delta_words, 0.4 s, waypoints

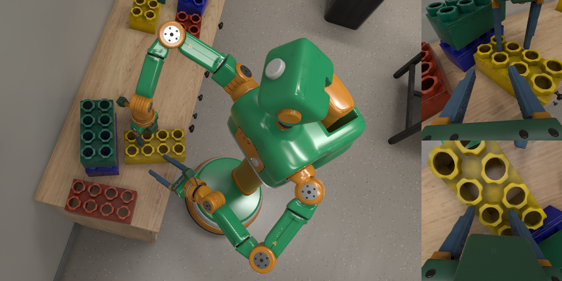R -37 1196 420, 6 100 -5, -64 1 -77, 56. L 8 1168 312, -68 46 57, 64 -1 77, 55. Camera 1285, 14 94 32, 99 -14 0

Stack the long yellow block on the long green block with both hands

R left 1 down 7 away 1 tipaway 0 L right 0
